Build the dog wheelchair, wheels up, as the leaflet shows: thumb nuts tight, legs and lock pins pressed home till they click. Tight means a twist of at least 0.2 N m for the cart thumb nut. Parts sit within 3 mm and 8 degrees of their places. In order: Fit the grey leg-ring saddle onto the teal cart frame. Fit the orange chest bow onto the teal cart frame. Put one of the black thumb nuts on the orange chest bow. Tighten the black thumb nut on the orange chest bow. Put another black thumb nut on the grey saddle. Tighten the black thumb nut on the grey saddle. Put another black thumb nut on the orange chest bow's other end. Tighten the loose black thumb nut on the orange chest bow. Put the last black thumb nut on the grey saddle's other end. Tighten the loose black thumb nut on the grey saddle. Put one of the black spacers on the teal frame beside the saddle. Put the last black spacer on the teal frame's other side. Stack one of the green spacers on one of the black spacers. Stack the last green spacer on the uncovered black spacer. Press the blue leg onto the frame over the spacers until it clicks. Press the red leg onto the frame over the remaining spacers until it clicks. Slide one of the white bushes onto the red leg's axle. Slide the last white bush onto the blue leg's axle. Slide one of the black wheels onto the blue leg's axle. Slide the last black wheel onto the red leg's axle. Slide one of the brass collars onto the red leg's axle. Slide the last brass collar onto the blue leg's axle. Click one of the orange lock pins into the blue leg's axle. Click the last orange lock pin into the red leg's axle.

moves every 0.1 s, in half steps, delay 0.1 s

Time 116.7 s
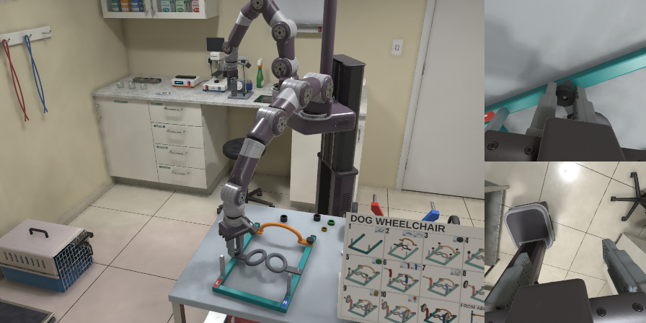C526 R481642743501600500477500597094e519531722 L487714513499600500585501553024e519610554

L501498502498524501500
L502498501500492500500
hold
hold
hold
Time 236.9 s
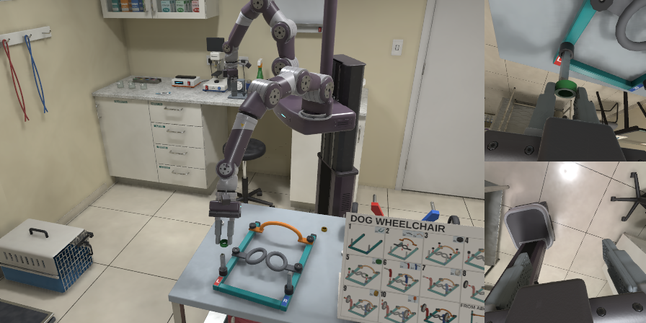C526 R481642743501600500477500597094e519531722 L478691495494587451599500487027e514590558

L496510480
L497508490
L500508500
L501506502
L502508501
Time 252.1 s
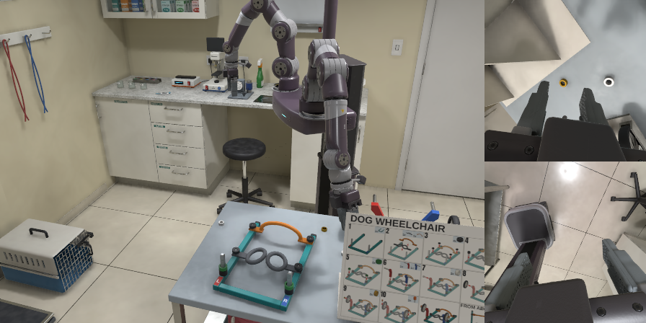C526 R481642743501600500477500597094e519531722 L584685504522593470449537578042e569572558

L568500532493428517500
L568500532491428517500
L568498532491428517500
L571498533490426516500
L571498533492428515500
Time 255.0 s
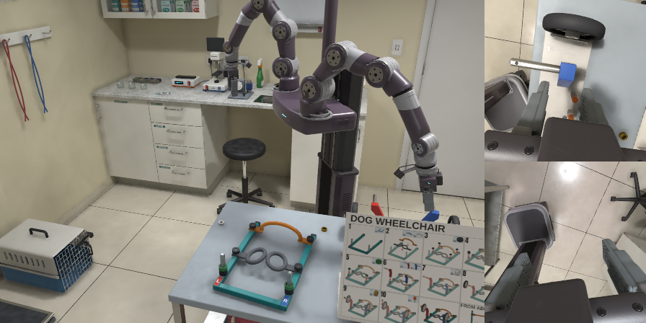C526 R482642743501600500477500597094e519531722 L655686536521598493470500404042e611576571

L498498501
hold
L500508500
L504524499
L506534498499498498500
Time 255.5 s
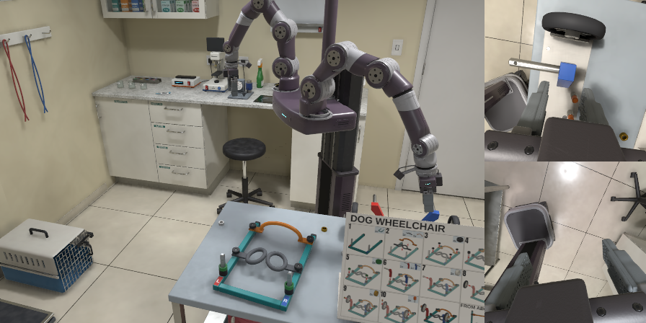C526 R481642743501600500477500597094e519531722 L655687535521598493470500404042e611577571

L504534499
L500530500
L500528500
L498526501
L498522501
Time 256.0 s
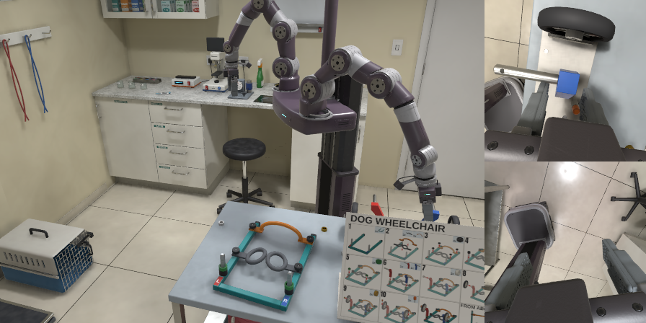C526 R482642743501600500477500597094e519531722 L656697535522597493471500404042e613586569

L499514502
hold
hold
L498498501500500500460
L498498501500500500460
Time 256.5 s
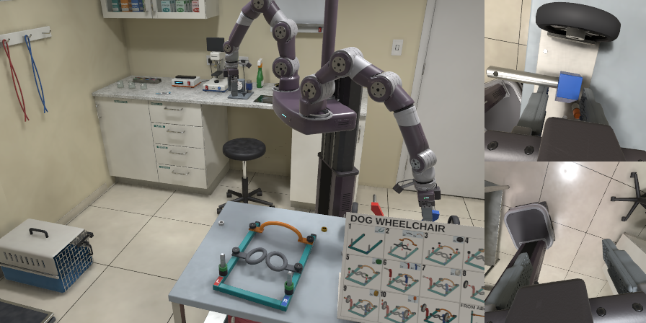C526 R482642743501600500477500597094e519531722 L656699535522597493471500404042e613588569

L498498501500500500462
hold
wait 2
L498476501
L500452500
L498438499500502500500
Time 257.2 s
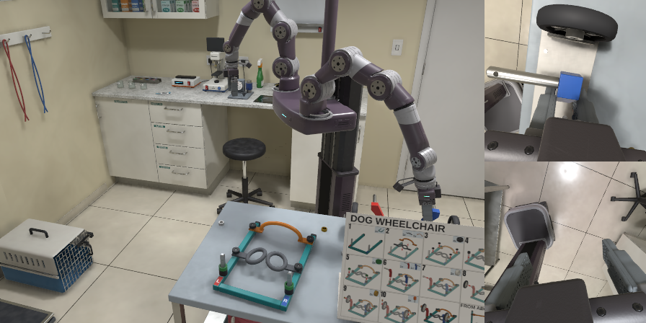C526 R482642743501600500477500597094e519531722 L656696535522597493471500404025e613586569

L489434499500506500500
L469438495500510500500
L447446491500514500500
L423448486501520502500
L404446481501524502500
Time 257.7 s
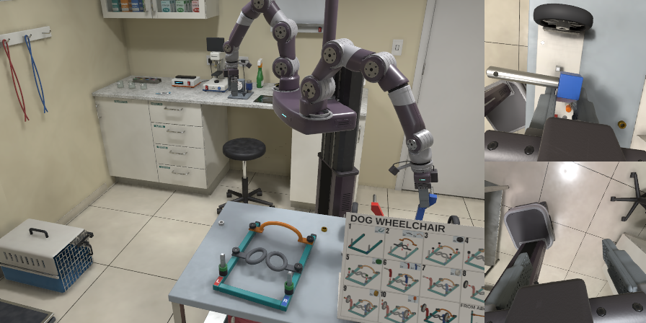C526 R482642743501600500477500597094e519531722 L645679533521597490460499408025e604569571

L396450479501528502500
L391454478501532502500
L389462479501534502500
L387472480501536502500
L384482476501538502500
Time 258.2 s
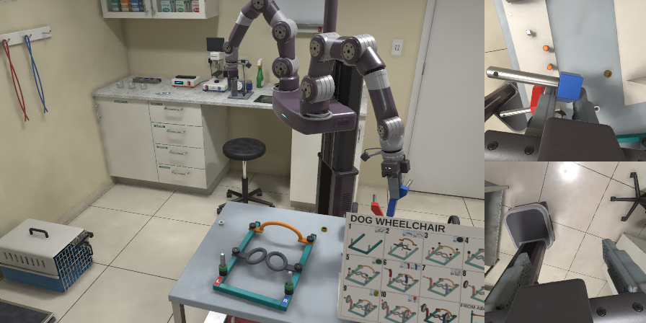C526 R481642743501600500477500597094e519531722 L619668527518597485438500422025e590558573

L384490476501538502500
L382494477499540502500
L382498477499542502500
L382500477499542502500
L382500477499542502500
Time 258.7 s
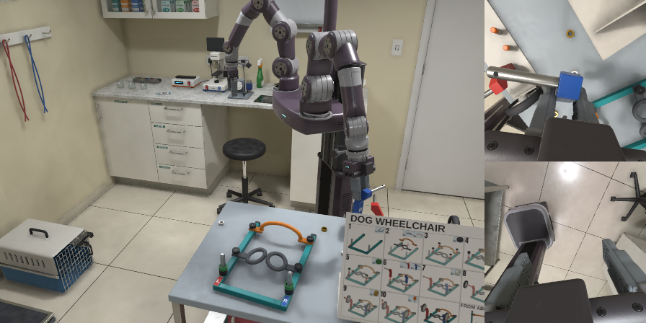C526 R481642743501600500477500597094e519531722 L587666520512597480413500450025e575554572

L383498479498542501500
L382498477498542501500
L382498475499542502500
L384498470499542502500
L394498453499540502500
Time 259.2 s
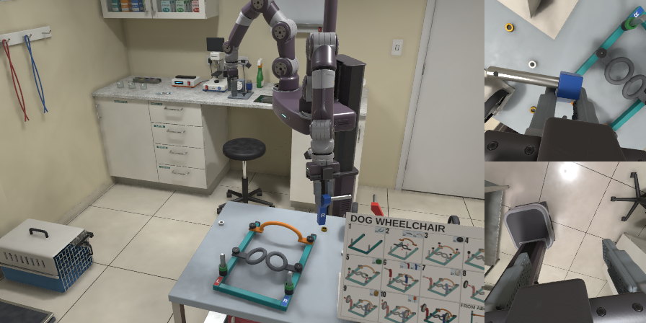C526 R481642743501600500477500597094e519531722 L555666513503597476401500487025e561555569

L407498434499536502500
L426500414498536501500
L444500398496534501500
L457504392497530503500
L465508391497528503500
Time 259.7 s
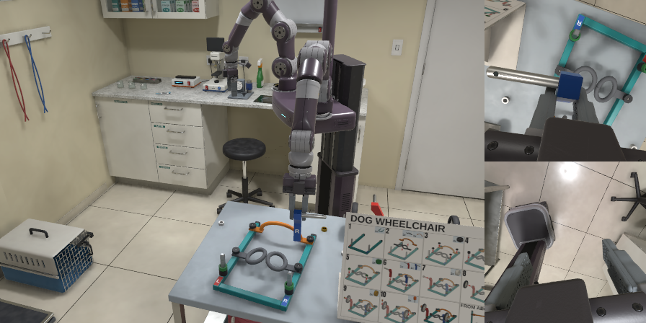C526 R481642743501600500477500597094e519531722 L533667488494597477403500523025e550567554

L473514402496524501500
L477520415496518501500
L482516441496512501500
L489510464496508501500
L494504481496504501500
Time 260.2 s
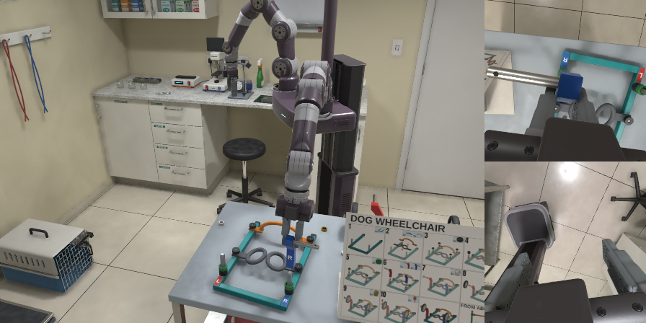C526 R481642742501600500477500597094e519531722 L528672468491597477407500537025e549585543

L498502492
L499498498498502501500
L502498499
hold
hold
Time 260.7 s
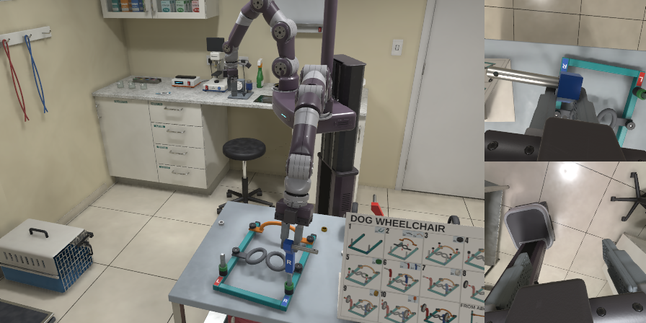C526 R481642743501600500477500597094e519531722 L527673466490597476408500539025e548589542

hold
hold
L502494506
L504494505
hold
hold
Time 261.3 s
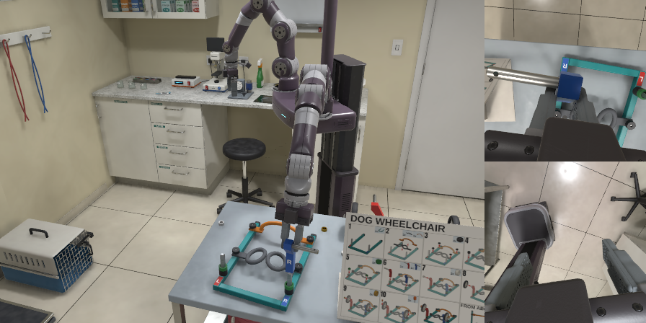C526 R481642742501600500477500597094e519531722 L527672466490597476408500539025e548589542

hold
L502502512500498500500
L503508522
L504506520
L502504514499498498500
L502504508
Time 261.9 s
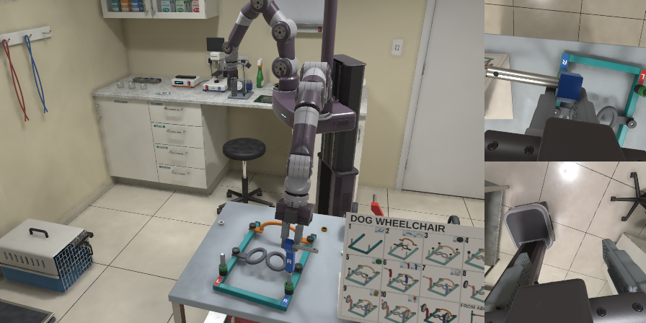C526 R481642743501600500477500597094e519531722 L528674469490596476408500538025e548587543

L501506504
L502508501
L502506501
L502504501
L501504504
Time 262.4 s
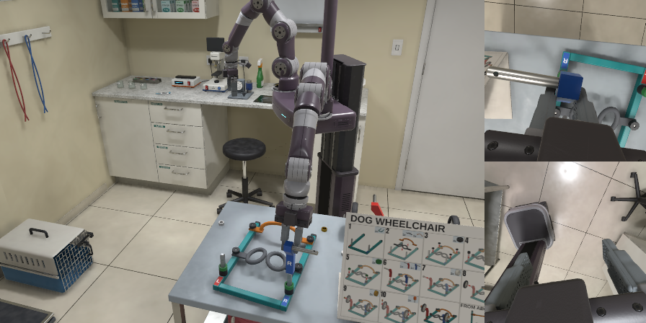C526 R481642742501600500477500597094e519531722 L528677469491597476407501537025e548588543

L501506504
hold
hold
L501524502
L501542502
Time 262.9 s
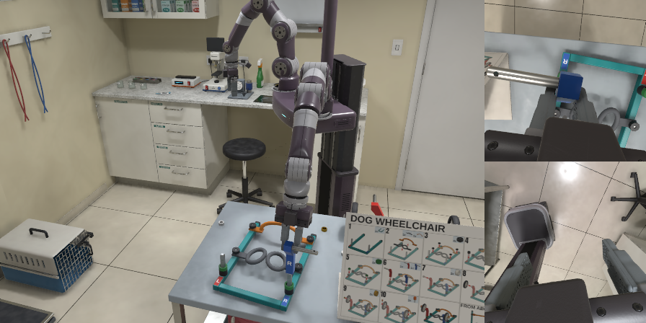C526 R481642743501600500477500597094e519531722 L528677470491596475407501537025e548588543

L505558509
L504570513
L500504494502500499500
hold
L498504494500500500500
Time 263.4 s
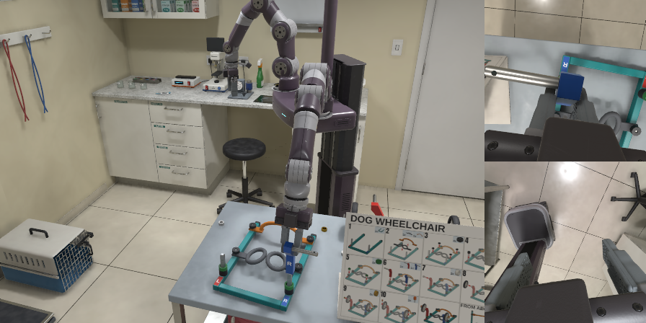C526 R481642743501600500477501597094e519531722 L528678469490596473407501537026e548590542

hold
hold
hold
L503496503498500501500
L503498503498500501500
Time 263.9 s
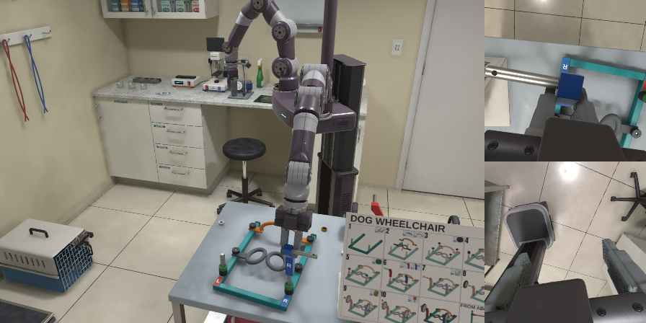C526 R481642743501600500477500597094e519531722 L527679468490596473407501537026e548590542

L501496504496500501500
L502496506494502502500
L502496508494502502500
L504496505497500503500
L501498504
